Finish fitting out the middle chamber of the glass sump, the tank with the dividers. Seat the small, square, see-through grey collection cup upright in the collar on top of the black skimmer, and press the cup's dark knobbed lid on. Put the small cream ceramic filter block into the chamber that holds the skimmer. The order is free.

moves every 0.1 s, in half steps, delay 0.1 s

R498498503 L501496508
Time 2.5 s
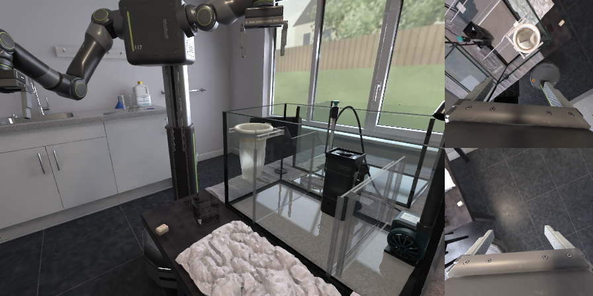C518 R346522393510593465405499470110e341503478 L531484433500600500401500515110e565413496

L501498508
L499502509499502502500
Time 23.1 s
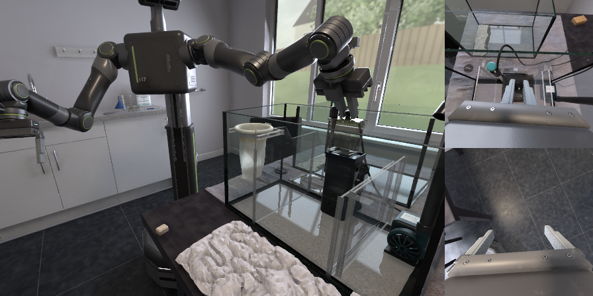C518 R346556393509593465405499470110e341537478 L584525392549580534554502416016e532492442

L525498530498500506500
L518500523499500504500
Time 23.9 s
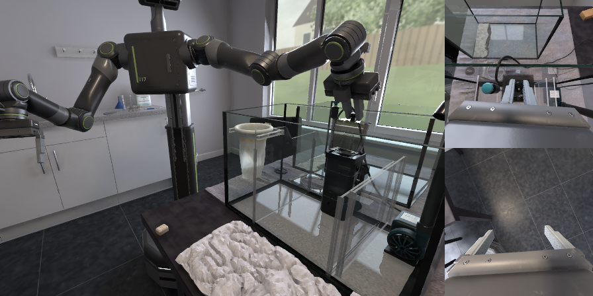C518 R346556393509593465405498470110e341537478 L590528396544583534554505416016e536491445

L504496505
L503496507500500497500
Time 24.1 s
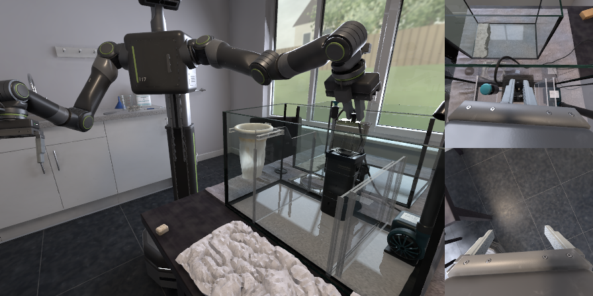C518 R346556393509593465405498470110e341537478 L591528396544583534554505416016e536491445

L495498507500500493500
L489502505501500488500
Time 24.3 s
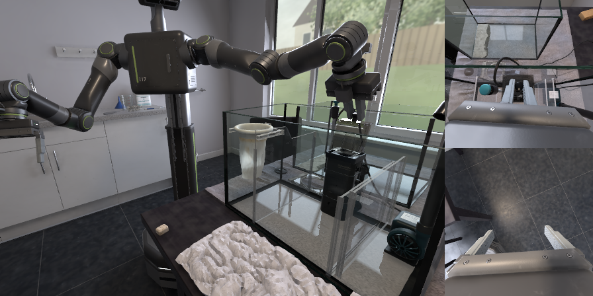C518 R346556393509593465405498470110e341537478 L591528396546582533554504416016e536492446

L487504505501500488500
L487506505499500492500
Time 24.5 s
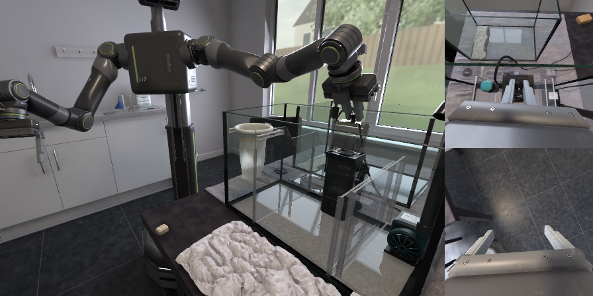C518 R346556393509593465405498470110e341537478 L589529396550580534554502416016e536495446

L491508506499500494500
L494508505
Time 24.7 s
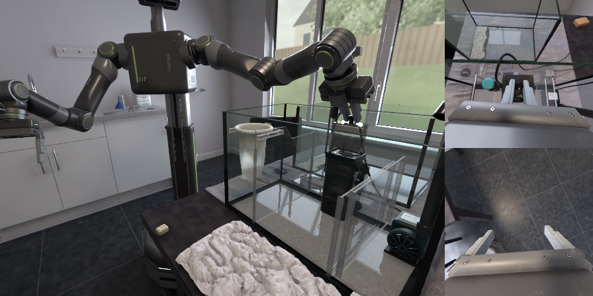C518 R346556393509593465405499470110e341537478 L588530396552579533554500416016e536497447

L495502504
L497498505
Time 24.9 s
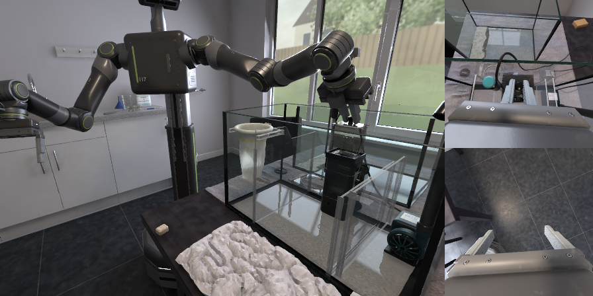C518 R346556393509593465405499470110e341537478 L588530396552578533554500416016e536497447

hold
hold
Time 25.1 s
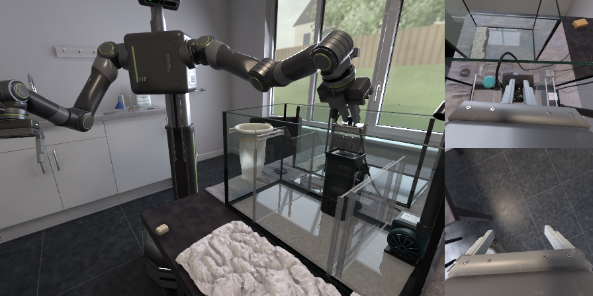C518 R346556393509593465405498470110e341537478 L588530396552579533554500416016e536497447

hold
L497498505500500500513
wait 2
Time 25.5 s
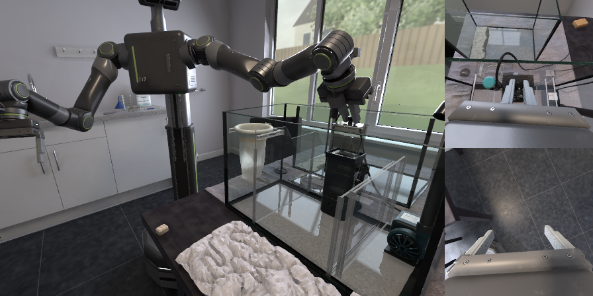C518 R346556393509593465405499470110e341537478 L588530397552579533554500416016e536497448

hold
hold
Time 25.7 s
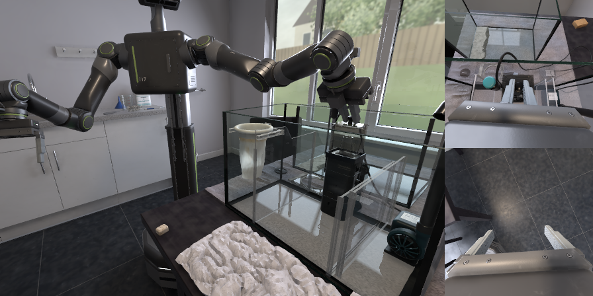C518 R346556393509593465405499470110e341537478 L588530396552579533554500416018e536497448

hold
hold
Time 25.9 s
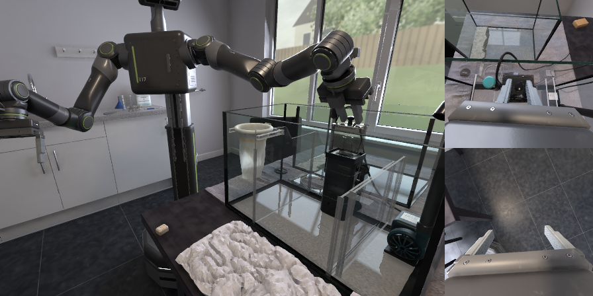C518 R346556393509593465405498470110e341537478 L588530397552579533554500416029e536497448

hold
L486478495
L471458482
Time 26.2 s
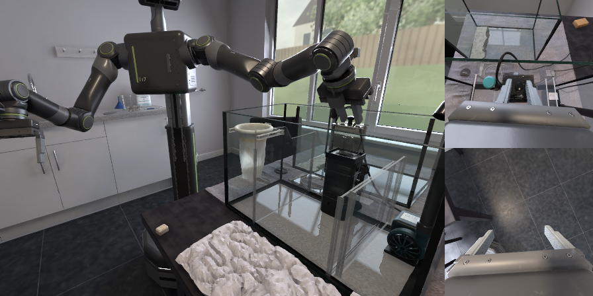C518 R346556393509593465405498470110e341537478 L588530396552579534554500416029e535497447

L454450462499510502500
L444450445499522502500
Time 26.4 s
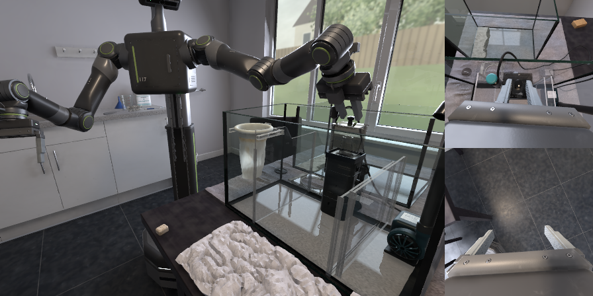C518 R346556393509593465405498470110e341537478 L584525393552579533553500415029e533494443

L441462438499530502500
L439474437498536503500
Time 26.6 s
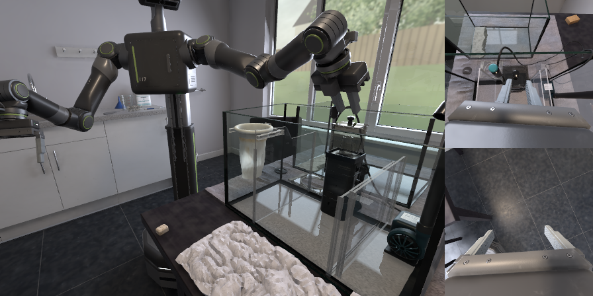C518 R346556393509593465405498470110e341537478 L578520386554579527544500410029e528493440

L435480439498538503500
L429480442499538502500
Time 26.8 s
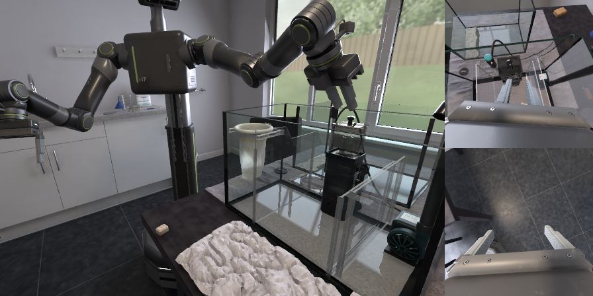C518 R346556393509593466405498470110e341537478 L571518379557580519531500405029e525493438

L419480445500538500500
L411480449500536500536
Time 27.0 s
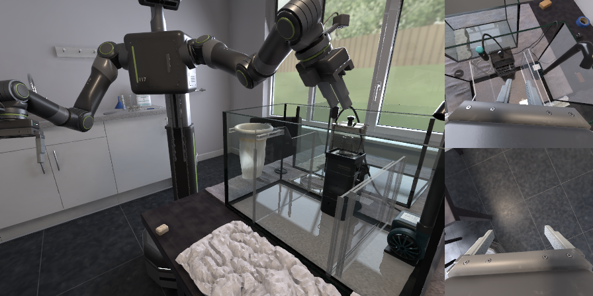C518 R346556393509593465405498470110e341537478 L563516372558581510517500401029e520494435

L404482456498536499500
L399486462498536499500
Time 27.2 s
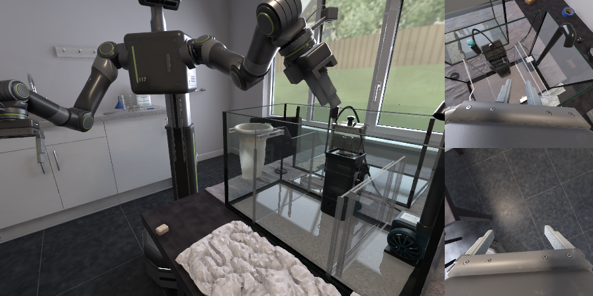C518 R346556393509593466405498470110e341537478 L553514366559581502503500400029e515496434

L396496470500534500500
L393506478502532501500
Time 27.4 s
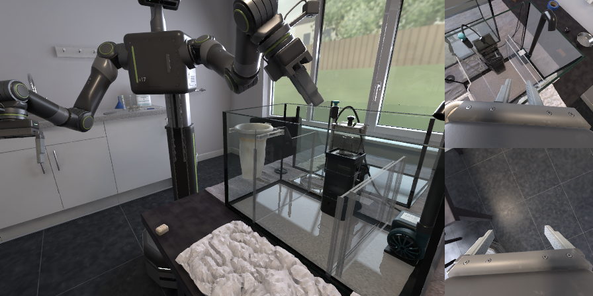C518 R346556393509593466405498470110e341537478 L542513362559580493489500401046e509499433

L392520487502528501500
L394530493499526502500
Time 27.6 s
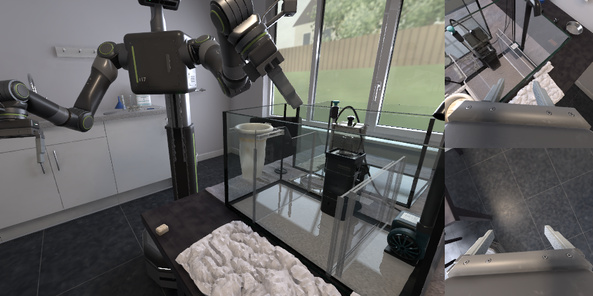C518 R346556393509593465405498470110e342537478 L530514359558581487477500403065e503504433

L400540500499524502500
L402548506502520501500
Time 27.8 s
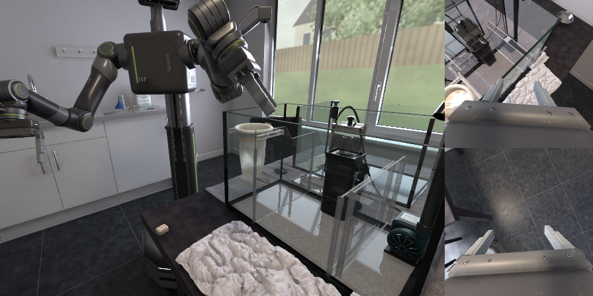C518 R346556393509593466405499470110e342537478 L518518359556581481468500405065e498509434

L407556513502518501500
L411560515500516503500
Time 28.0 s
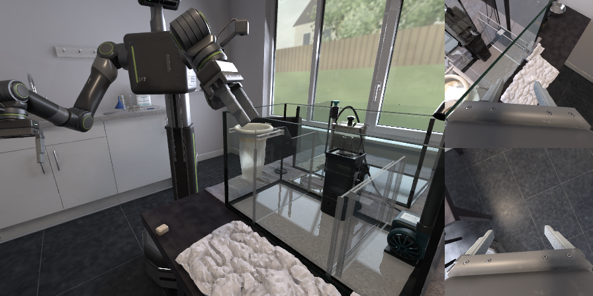C518 R346556393509593465405499470110e342537478 L507524359554581477461500408065e491515436

L414566520502514504500
L418568525502514504500
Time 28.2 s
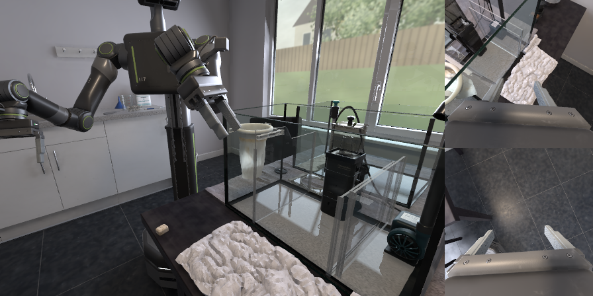C518 R346556393510593465405499470110e342537478 L498531361552582475456500410065e485520439

L420568529500514503500
L422570533500512503500
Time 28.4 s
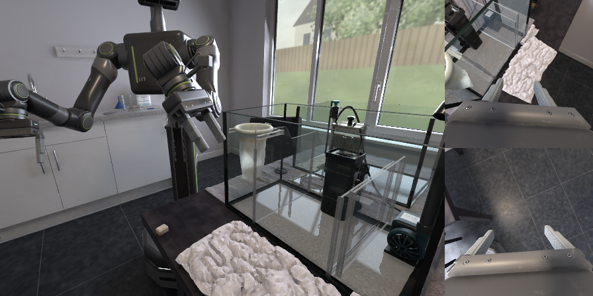C518 R345556393510593465405499470110e342537478 L489539364549583472451500413065e479526444

L426572535502512504500
L427572536502512504500
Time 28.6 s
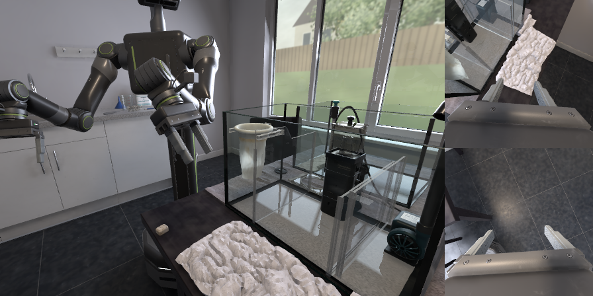C518 R345556393510593465405499470110e341537478 L480547367547583471447500415065e474531449

L429572538503512502500
L429572538502514501500
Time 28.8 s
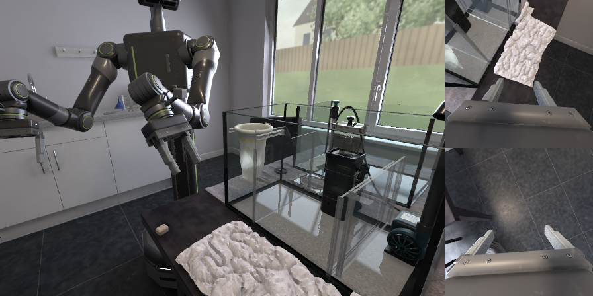C518 R345556393510593465405499470110e341537478 L472555371544584469443500418065e468535455

L429574540500514503500
L432576540500514503500
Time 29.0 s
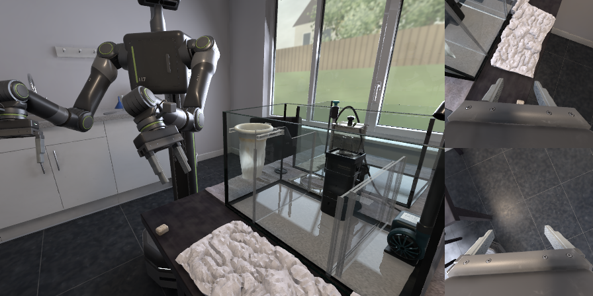C518 R345556393510593465405499470110e342537478 L464563375542585467438500421065e462539462

L436578538500516503500
L438582535502516501500
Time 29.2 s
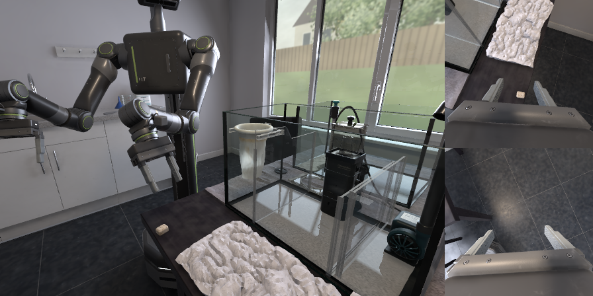C518 R345556393510593465405499470110e341537478 L456572380540585466434500425065e457542468

L448586524502516501500
L463586513500514503500
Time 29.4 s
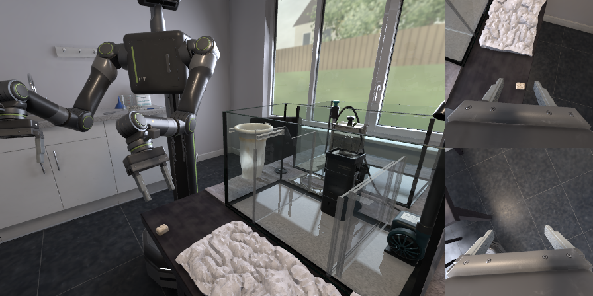C518 R345556393510593465405499470110e341537478 L450582383538585464430501429065e454543472

L486572502
L503550495
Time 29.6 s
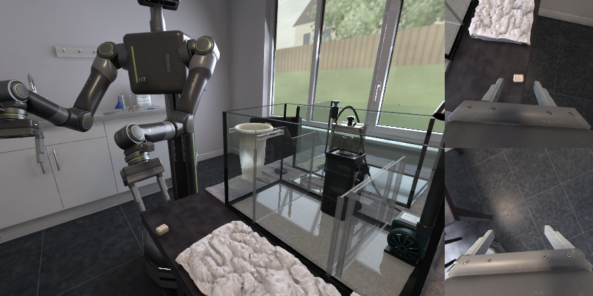C518 R345556393510593465405499470110e342537478 L446591384535586462427500432065e454543473

L508524496
hold
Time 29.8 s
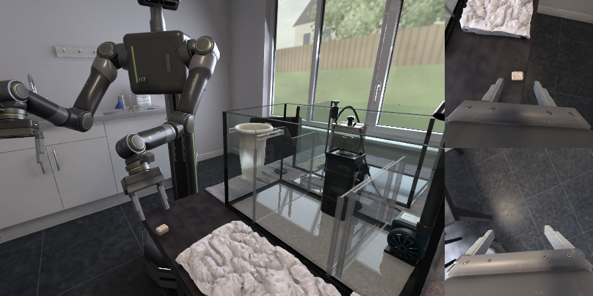C518 R345556393510593465405499470110e342537478 L447596383535586462427500432065e455543472

hold
hold
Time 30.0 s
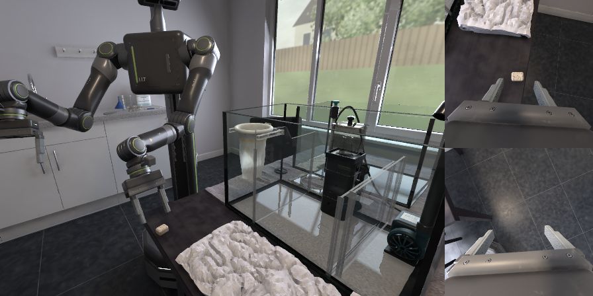C518 R345556393510593465405499470110e342537478 L447596383535586462427500432065e455543472

L502498501
hold
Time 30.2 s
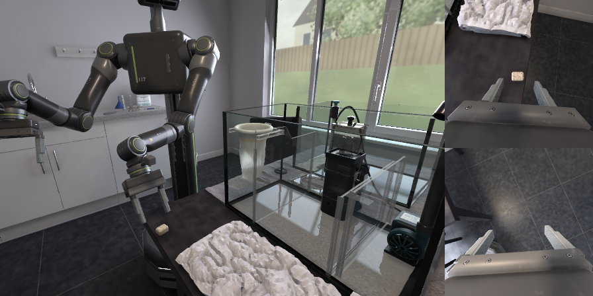C518 R345556393510593465405499470110e341537478 L447596383535586462427500432065e455543472

L507504497500498500490
L516514492500496500500
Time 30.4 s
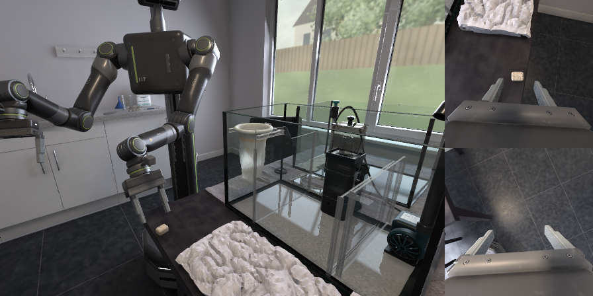C518 R345556393510593465405499470110e341537478 L447596383535586462427500432065e455543471

L521522488500494500500
L522524486500494500500
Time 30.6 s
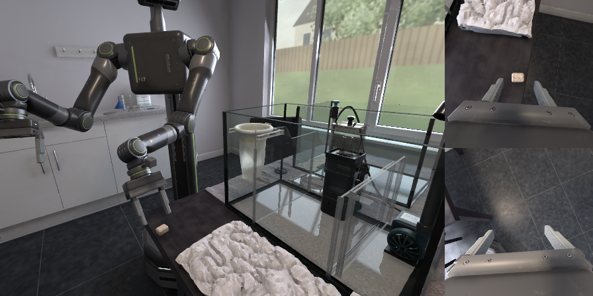C518 R345556393510593465405499470110e341537478 L449598381536586463428500430065e457542469

L517526490500496500500
L513524492
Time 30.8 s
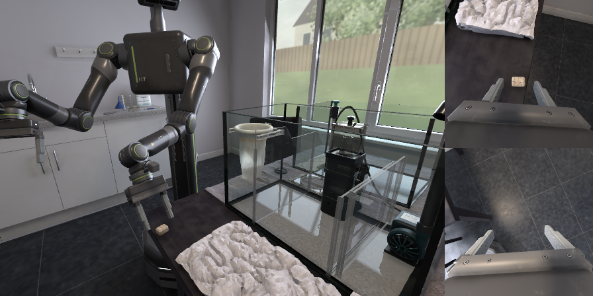C518 R345556393510593465405499470110e341537478 L451601380537586464430501429055e458541466

L510516497499498502500
L504506501
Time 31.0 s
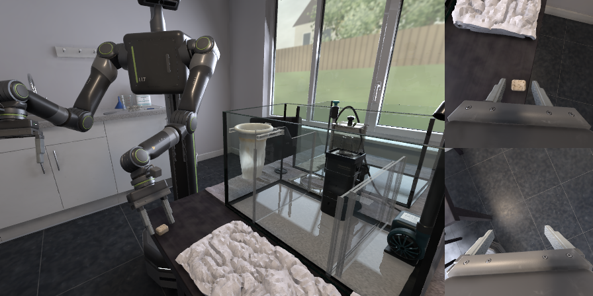C518 R345556393510593465405499470110e341537478 L452604379537586464430501428055e458540465

hold
hold
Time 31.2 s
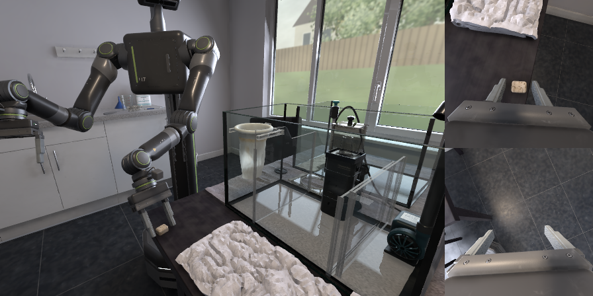C518 R345556393510593465405499470110e341537478 L452605379537586464431500428055e458540465

L502498501500500500460
L502498501500500500460
L503498502500500500460
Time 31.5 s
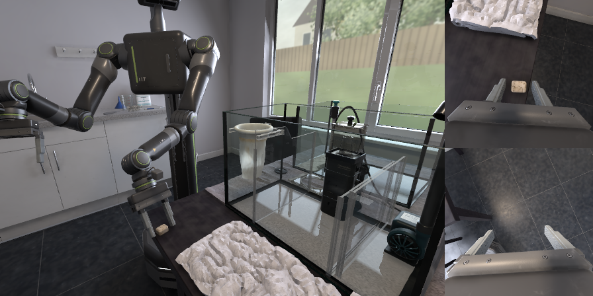C518 R345556393510593465405499470110e341537478 L452605379537586464431500428055e458540465

hold
hold
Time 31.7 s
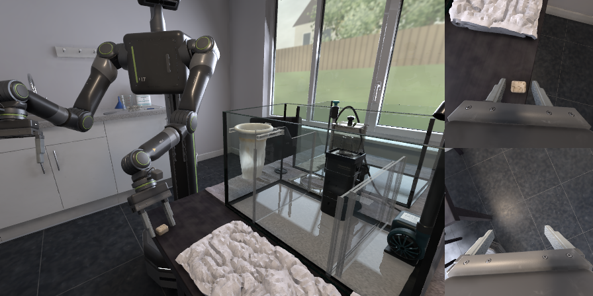C518 R345556393510593465405499470110e341537478 L452605379537586464431500428053e459540465

L502496501500500500460
L500498503500500500468
